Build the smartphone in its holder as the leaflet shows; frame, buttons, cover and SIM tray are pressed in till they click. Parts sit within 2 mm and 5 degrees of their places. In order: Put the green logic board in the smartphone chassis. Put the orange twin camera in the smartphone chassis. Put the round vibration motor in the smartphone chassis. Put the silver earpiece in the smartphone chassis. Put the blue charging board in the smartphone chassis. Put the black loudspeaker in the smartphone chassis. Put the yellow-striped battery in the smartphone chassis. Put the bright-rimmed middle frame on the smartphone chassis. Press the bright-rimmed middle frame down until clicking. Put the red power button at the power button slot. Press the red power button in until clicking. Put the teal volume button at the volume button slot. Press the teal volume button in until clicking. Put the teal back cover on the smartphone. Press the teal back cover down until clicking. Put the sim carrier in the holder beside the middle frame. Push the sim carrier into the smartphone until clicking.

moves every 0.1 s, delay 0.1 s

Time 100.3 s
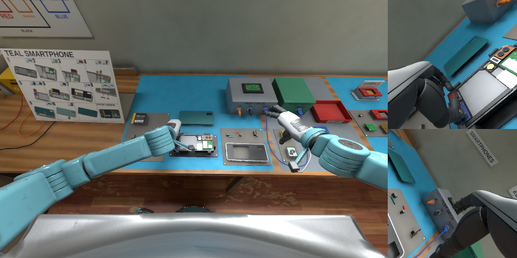C558 R574617324506590543464461585096t515488623i521606624m504606625e633559237 L483640324503600505496505400009t517470606i518436608m506456565e413597269 E500558

L501500500503502497500
L500500500503502497500
L500500500503502497500
L500500499503502497500
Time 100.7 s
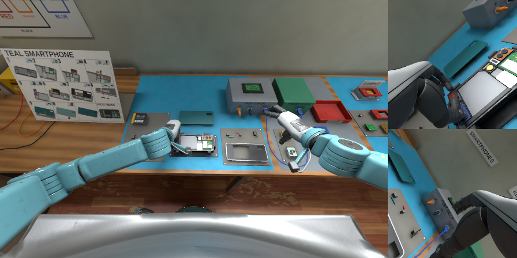C558 R574617324506590543464461585096t515488623i521606624m504606625e633559237 L484639325507599509493510401009t517470606i518436608m506456565e410597267 E500558

L500502499
L500503500t501498499m500500499
L500503501t500499500i500501500
Lt500501500i500499500m500500501
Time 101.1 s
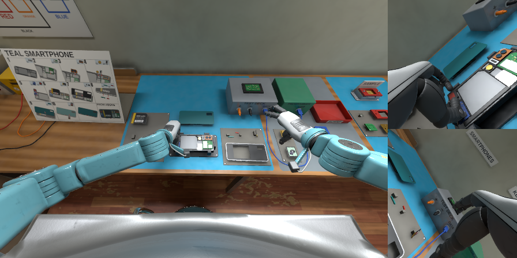C558 R574617324506590544464461585096t515488623i521606624m504606625e633559238 L484640325510599511492512401008t518470606i518436608m506456565e409597266 E500558

Lt499502501i500499500m500500501
Lt500503501i500498500
Li500498500
Lt500503501
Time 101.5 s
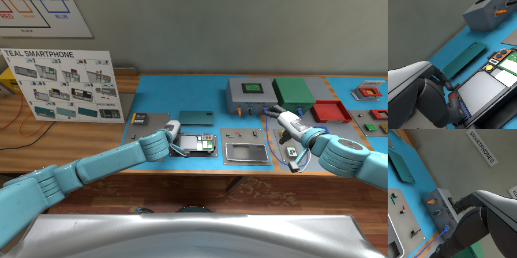C558 R574617324506590543464461585096t515488623i521606624m504606625e633559237 L484640325510599511492512401010t518470605i517435608m506456566e409597266 E500558

Lt499503501
Lt499503501
Lt499503501
hold
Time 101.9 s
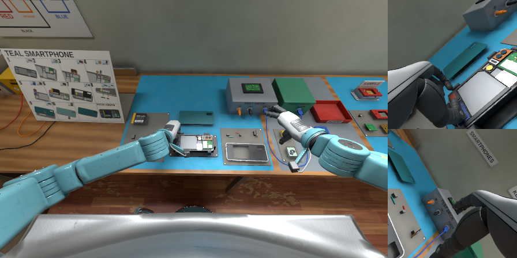C558 R574617324506590543464461585096t515488623i521606624m504606625e633559237 L484640325510599511492512401012t517472605i517434608m506456566e409597266 E500558

Lt500503502
Lt500503502
hold
hold
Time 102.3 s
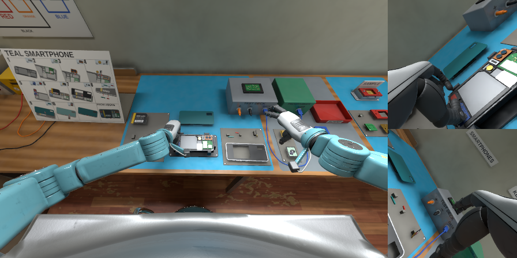C558 R574617324506590544464461585096t515488623i521606624m504606625e633559238 L484640325510599511492512401013t517473606i517434608m506456566e409597266 E500558

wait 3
Lt500502502
hold
hold
L500498499
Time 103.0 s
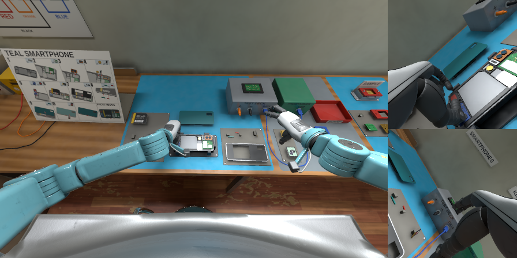C558 R574617324506590544464461585096t515488623i521606624m504606625e633559238 L484640325510599511492512401013t517473606i517434608m506456566e409597266 E500558

L499493499
L498486501
L495482503t500499499m500500504e494492507
L486481509t500498499m500500506
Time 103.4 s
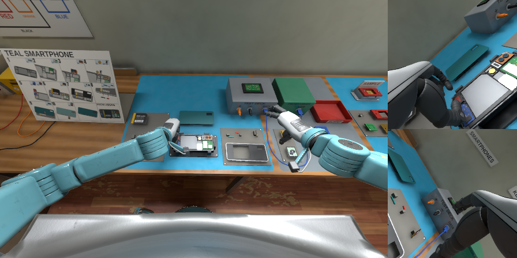C558 R574617324506590543464461585096t515488623i521606624m504606625e633559237 L483636325510599511492512401015t517475608i517434608m506456566e409596266 E500558

L477482514499499500500i500500499m500500506
L478487514m500500504
L484492511499500501500m500500503
L490496506
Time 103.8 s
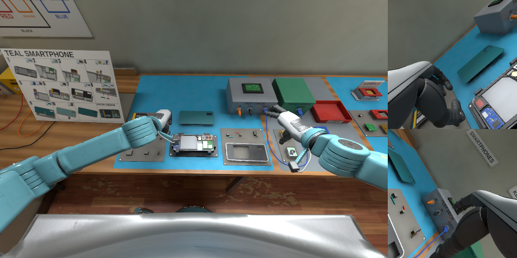C558 R574617324506590544464461585096t515488623i521606624m504606625e633559237 L475629330509599510493511401013t517473607i518434608m506456573e403591269 E500558

L495498503
L498499501
hold
hold
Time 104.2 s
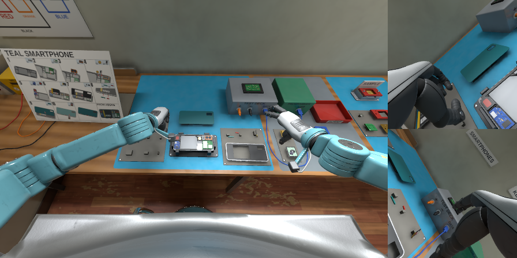C558 R574617324506590543464461585096t515488623i521606624m504606625e633559237 L473628331509599510492511401013t517473607i518433607m506456574e401589269 E500558

hold
Lt500501501i500499502m500500501
Lt501506508i499491511m499499510
Lt502520516i500476517m498487533
Lt500531515i502469513m498459547
Lt498531508i504476505m499446538
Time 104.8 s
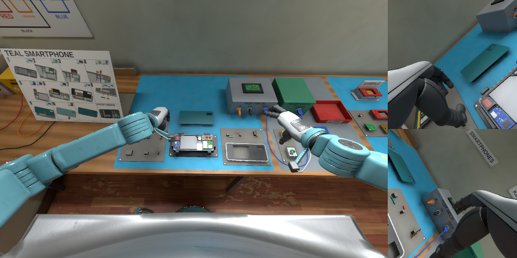C558 R574617324506590543464461585096t515488623i521606624m504606625e633559237 L473628331509599510492511401037t519486620i517415623m505451598e401589269 E500558

Lt498519501m500452516
Lt498509498i502493499m500473502
Li501496499
hold
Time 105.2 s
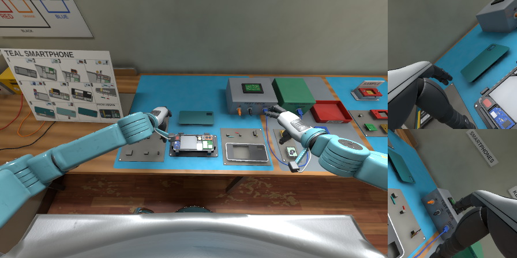C558 R574617324506590543464461585096t515488623i521606624m504606625e633559237 L473628331509599510492511401096t516511623i520395624m504396625e401589269 E500558

hold
L493496505500499501500t500490502i500508501m500505500
L485492510499499501500t500484502i500514501m500511500
L479493513498499501500t500485501i500515501m500512500
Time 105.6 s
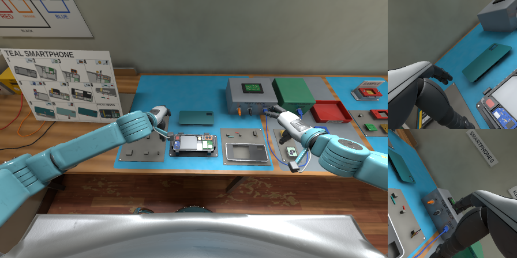C558 R574617324506590543464461585096t515488623i521606624m504606625e633559237 L471627332508599510493511401093t515507624i521400625m504397625e400589269 E500558

L476497514498499502500t500495500i500505500m500512500
L476499515498498502500t500497500i500504500m500505500
L476500515t500498500i501500500m500500501
L476502515499499501500t500493500i500503500m500499500e489489501
